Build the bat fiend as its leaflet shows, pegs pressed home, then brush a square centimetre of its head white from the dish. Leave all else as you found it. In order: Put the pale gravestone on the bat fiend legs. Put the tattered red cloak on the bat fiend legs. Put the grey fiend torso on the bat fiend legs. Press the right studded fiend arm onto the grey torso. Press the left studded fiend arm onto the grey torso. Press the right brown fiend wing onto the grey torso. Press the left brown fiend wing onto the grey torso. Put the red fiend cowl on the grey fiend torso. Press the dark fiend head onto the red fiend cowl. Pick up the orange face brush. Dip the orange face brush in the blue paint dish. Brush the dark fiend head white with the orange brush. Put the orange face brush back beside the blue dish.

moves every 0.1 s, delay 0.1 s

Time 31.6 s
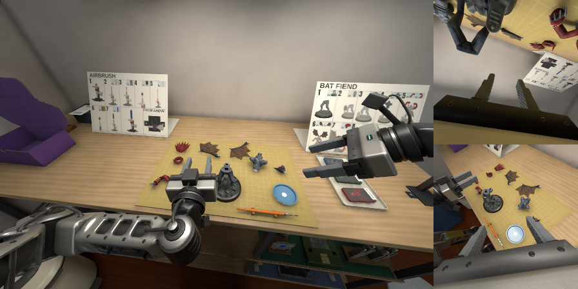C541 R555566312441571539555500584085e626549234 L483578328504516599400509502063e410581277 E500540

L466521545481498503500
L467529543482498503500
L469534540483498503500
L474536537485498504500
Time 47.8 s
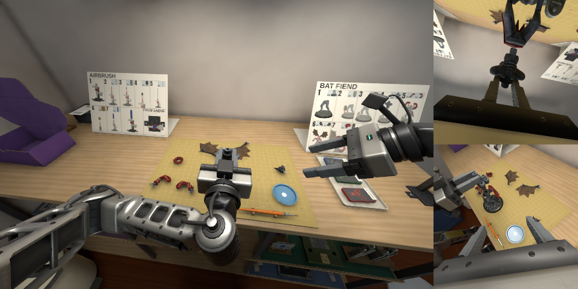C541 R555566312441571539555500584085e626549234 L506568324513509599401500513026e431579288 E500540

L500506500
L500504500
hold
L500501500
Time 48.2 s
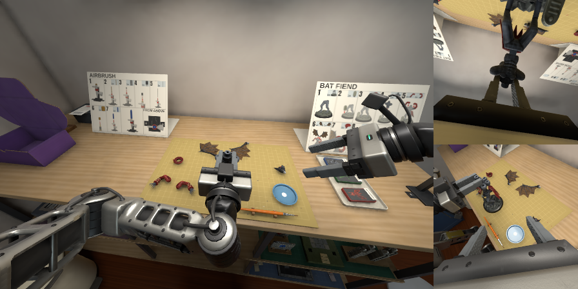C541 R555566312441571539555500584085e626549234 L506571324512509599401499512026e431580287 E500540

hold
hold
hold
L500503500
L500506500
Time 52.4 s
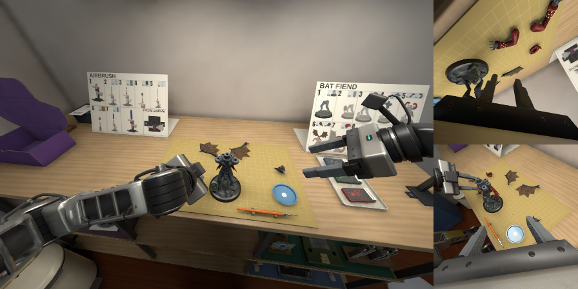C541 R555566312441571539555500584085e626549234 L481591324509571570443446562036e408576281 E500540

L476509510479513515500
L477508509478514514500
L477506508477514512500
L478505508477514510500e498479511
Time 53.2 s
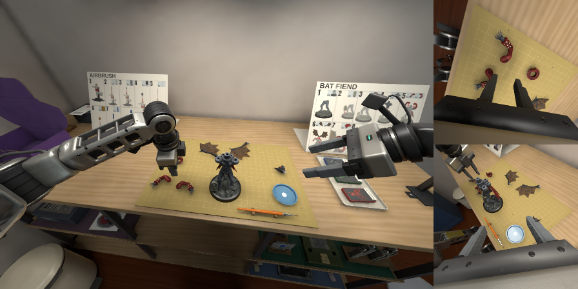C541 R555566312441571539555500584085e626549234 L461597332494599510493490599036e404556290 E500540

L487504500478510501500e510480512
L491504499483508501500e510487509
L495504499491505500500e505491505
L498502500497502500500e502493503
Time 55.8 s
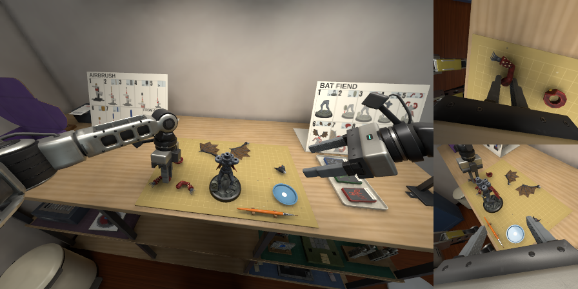C541 R555565312441571539555500584085e626549234 L454607329490596475511526596020e407550294 E500540

L513470500505499493500
L523465498509497486500
L534463495511495481500
L542464493511494478500e488495493
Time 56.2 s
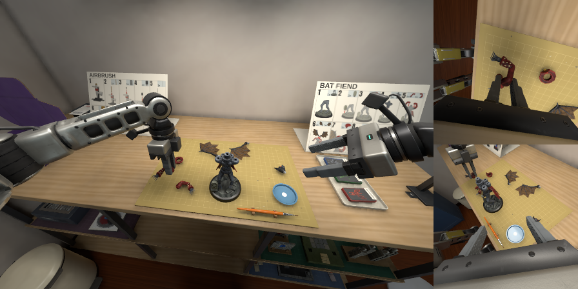C541 R555565312441571539555500584085e626549234 L461594329505599485510514598020e403546293 E500540

L547464493510492478500
L549465494507490479500
L549467495505490481500
L546472496503490485500
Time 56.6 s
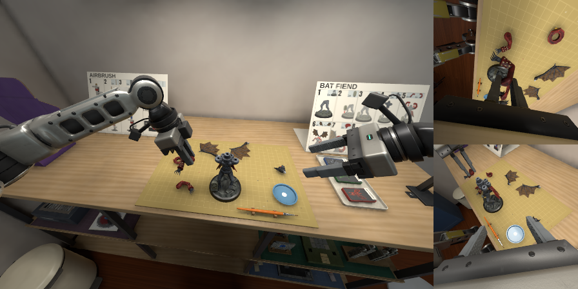C541 R555565312441571539555500584085e626549234 L482578326536593501499499600020e400545291 E500540

L541479497500490489500
L531489497499492492500
L519497497499495496500
L509500498499497498500
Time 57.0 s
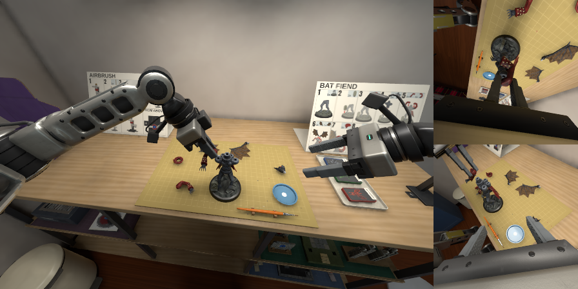C541 R555565312441571539555500584085e626549234 L497571324549587507486500599020e406546295 E500540

L504501499
hold
hold
hold
L500503500499499501500
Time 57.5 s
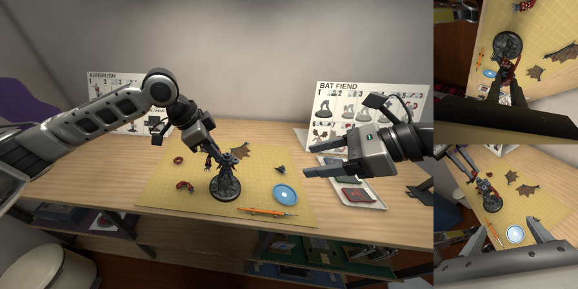C541 R555565312441571539555500584085e626549234 L499571324549587508484500599020e408546296 E500540

L500507500499499502500
L500508500
L500507500
hold
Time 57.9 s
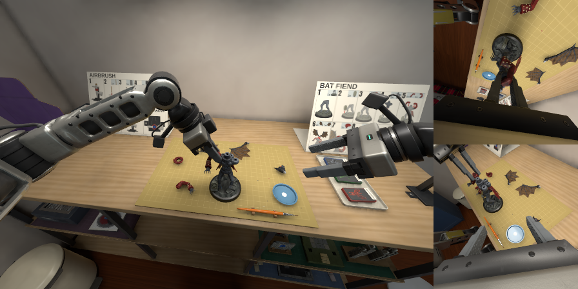C541 R555565312441571539555500584085e626549234 L499574324548588507483501599020e408547296 E500540

hold
L500500500499500500500
hold
hold
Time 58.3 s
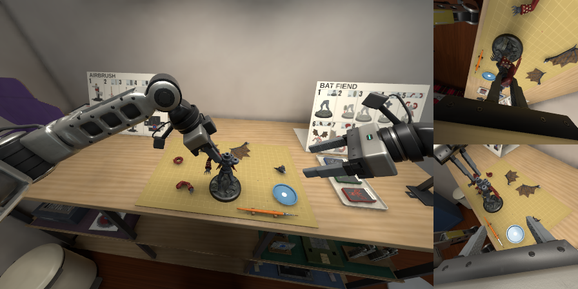C541 R555565312441571539555500584085e626549234 L499574324548588506483502599020e408547296 E500540

L500503500
L500505500
L500506500
L500506500
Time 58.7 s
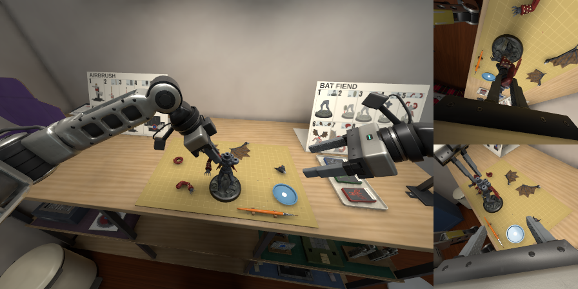C541 R555565312441571539555500584085e626549234 L499575324548588506483502599020e408548296 E500540

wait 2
L500503500
L500502500
L500500500
L500498500
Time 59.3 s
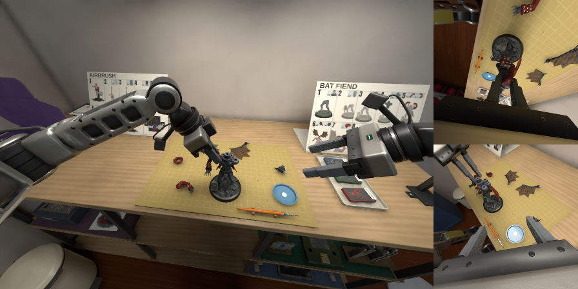C541 R555565312441571539555500584085e626549234 L499575324548587506483502599020e408548295 E500540

hold
hold
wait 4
L499499500501500500510
L499499500501500500509
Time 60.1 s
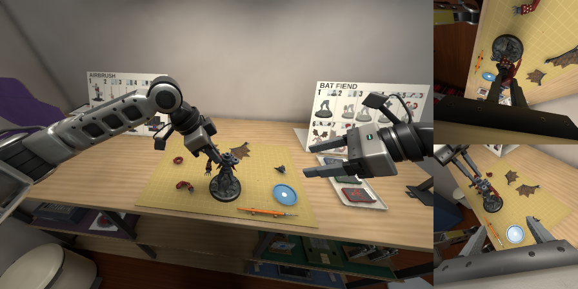C541 R555565312441571539555500584085e626549234 L499575324548588506483502599020e408548296 E500540

hold
hold
hold
hold
L497493499
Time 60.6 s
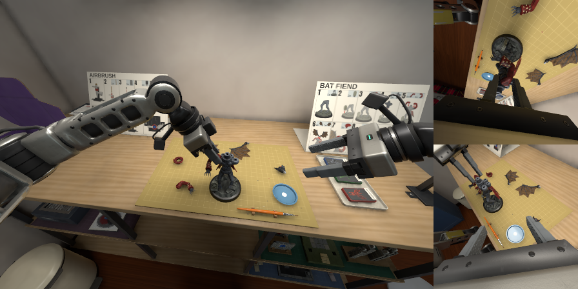C541 R555565312441571539555500584085e626549234 L499575324548588507483501599029e408548295 E500540

L492487499
L483486499498500501500
L475492500496501502500e485491493
L466510502494501505500
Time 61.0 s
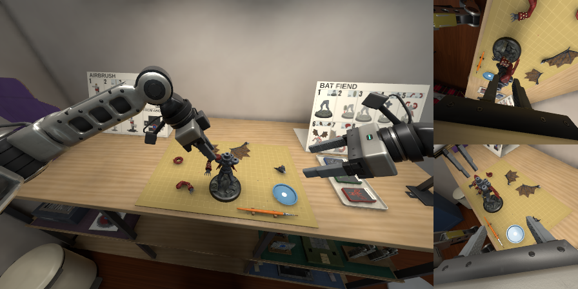C541 R555565312441571539555500584085e626549234 L494570324547588505483503599029e406546295 E500540

L459530503491501507500
L456540503489500509500
L455541502489500510505
L460539501490499510500
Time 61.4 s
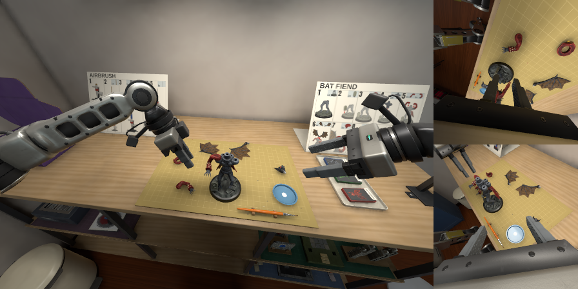C541 R555566312441571539555500584085e626549234 L476583325537593493483514598031e399547289 E500540

L466536500491498509500
L477528499494499507500
L487519498496500505500
L495510499
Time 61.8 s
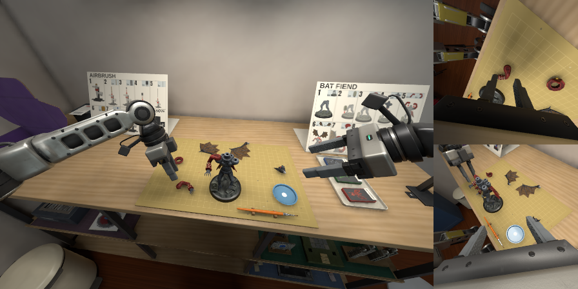C541 R555566312441571539555500584085e626549234 L463597325527595482480523595034e396551286 E500540

L498504500
hold
L500500500
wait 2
L502506499500499500500
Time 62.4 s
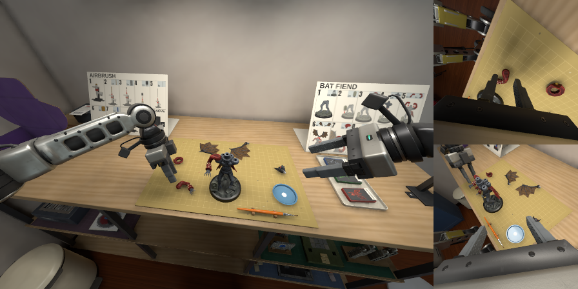C541 R555566312441571539555500584085e626549234 L462599325525595481480524595034e396552286 E500540

L504512497
L505518496
L505519496
L505518497
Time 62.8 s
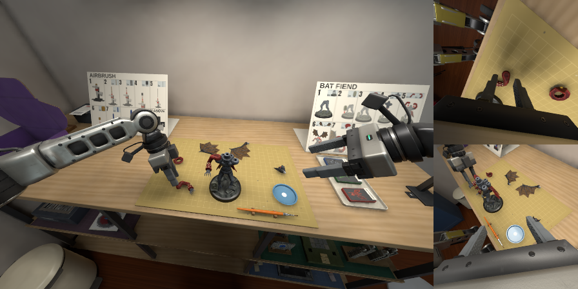C541 R555566312441571539555500584085e626549234 L464603324525595482479524595034e396554286 E500540

L504513498
L502508499
L501503499
hold
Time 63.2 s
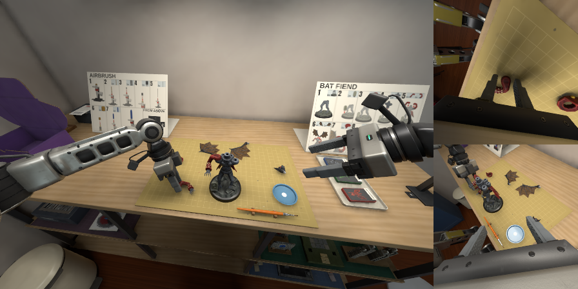C541 R555566312441571539555500584085e626549234 L465609323525595482479524595034e397557285 E500540

hold
L500500500500499500466
hold
hold
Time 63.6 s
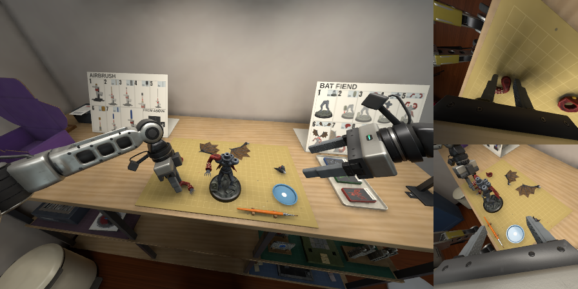C541 R555566312441571539555500584085e626549234 L466609322525595482478524595021e397557285 E500540

hold
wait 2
L500493500e499493502
L500484500
L500475498
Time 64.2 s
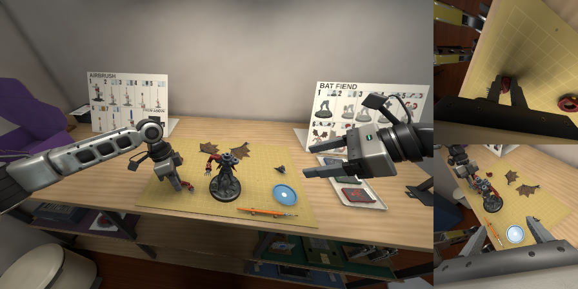C541 R555566312441571539555500584085e626549234 L466608322526595482478524594020e397556285 E500540

L502467494
L506459488
L510453483500501501500
L514451481502506502500
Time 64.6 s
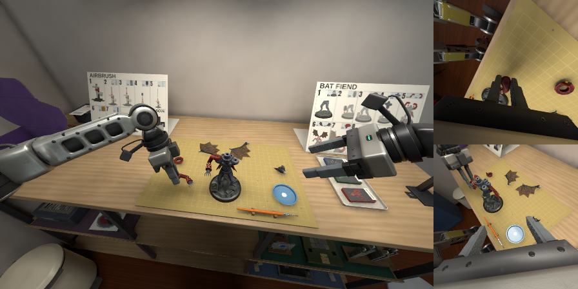C541 R555566312441571539555500584085e626549234 L467595320526595482478524595020e396550286 E500540

L519452482504511502500
L525454486507515503500
L529456490509518505500e530469524
Re500501500 L535460495510519508500e538455525
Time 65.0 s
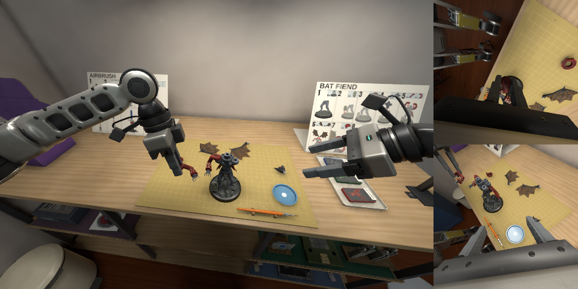C541 R555566312441571539555500584085e626549234 L475574312520597485491517598020e401542292 E500540

L539466500511520510500e547447522
L543475507512519512500e554446516
L546485513512517514500e563448509
Re501496499 L546498518511515518500e571460504
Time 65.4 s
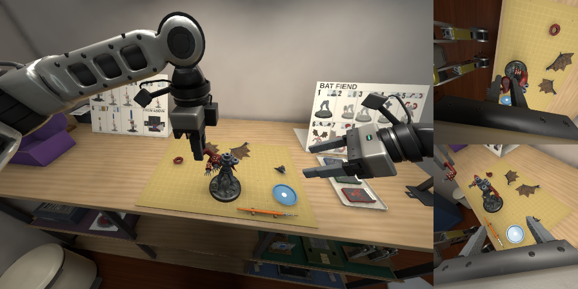C541 R555566312441571539555500584085e626549234 L491559312502600498519501598020e421521302 E500540

L543511521509512520500e575474498
L534523519506508518500e566489495
L523529515504504515500e552504495
L511526510502502510500e532510497
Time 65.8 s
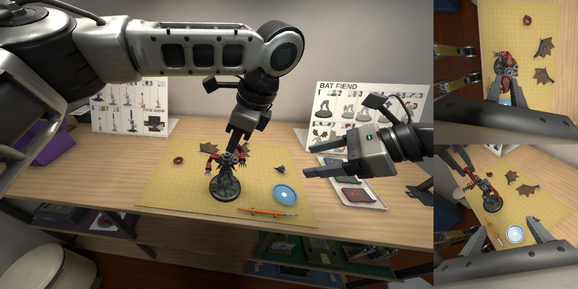C541 R554566312441571539555500584085e626548234 L509562320475596512537498593020e451508301 E500540

L504519505501501505500
L501511501500501502500
L500505500
hold
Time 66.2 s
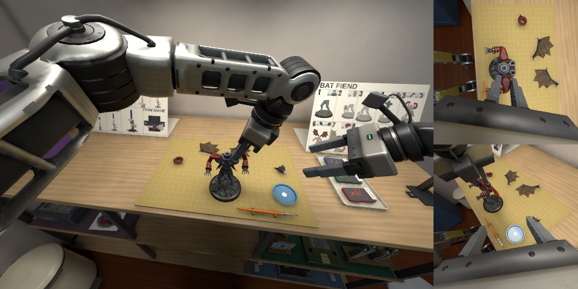C541 R555565312441571539555500584085e626548234 L512570322466593515539500592020e461511300 E500540

hold
hold
L500504500500501499500
L500507501500502499500
L500507501500502499500
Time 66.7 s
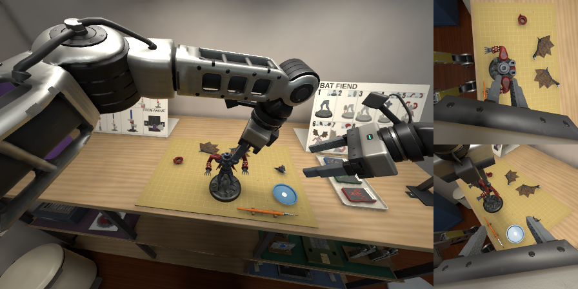C541 R555565312441571539555500584085e626548234 L512571322466593515540500592020e460512301 E500540

L501506500500502499500
L500505500
L500504500
L500503500
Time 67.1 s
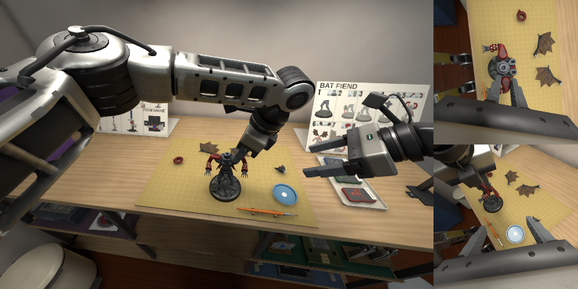C541 R555565312441571539555500584085e626548234 L512574323468593516542499591020e460513301 E500540

hold
hold
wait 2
L500502501
L500504501
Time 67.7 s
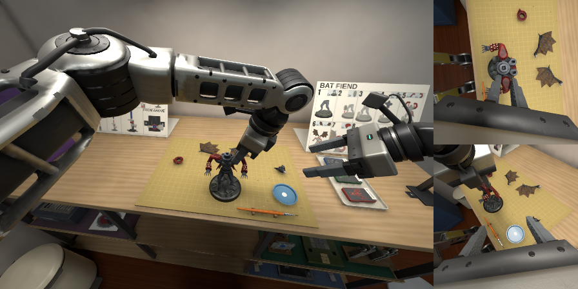C541 R555565312441571539555500584085e626548234 L512575323468593516542499591020e460514301 E500540

L500506501
L500506500
L500506501
hold
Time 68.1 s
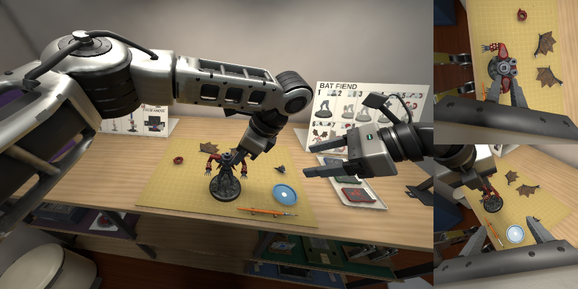C541 R555565312441571539555500584085e626548234 L512576323467593516542499591020e460514302 E500540

L500504501
L500502501
L500500501
L500499501
hold
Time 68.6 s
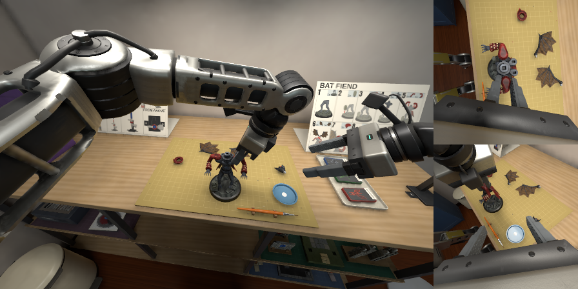C541 R555565312441571539555500584085e626548234 L512575323467593516542499591020e460514301 E500540

L500498500
hold
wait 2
L501499500
L501500500500500500510
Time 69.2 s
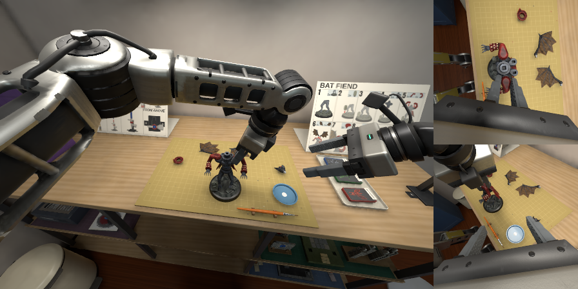C541 R555565312441571539555500584085e626548234 L512575323468593516542499591020e459514301 E500540

L500500500500500500509
hold
hold
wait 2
R501507504501498501497 L503493498
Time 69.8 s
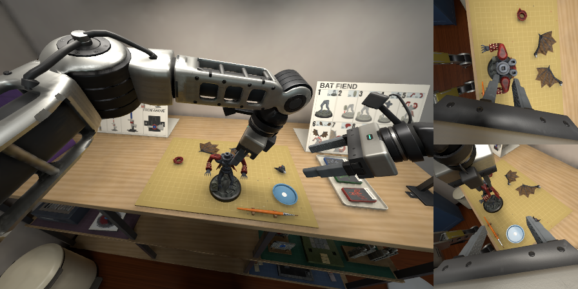C541 R555565312441571539555500584085e626548234 L512575323468593516542499591029e459514302 E500540

R501514509502497501500 L505486497
R499518513502496500500e502488506 L505484498499502499500
R497518515502495499500e501488513 L502486499498503497500
R497518517502495499500e495513517 L500487499498503496500
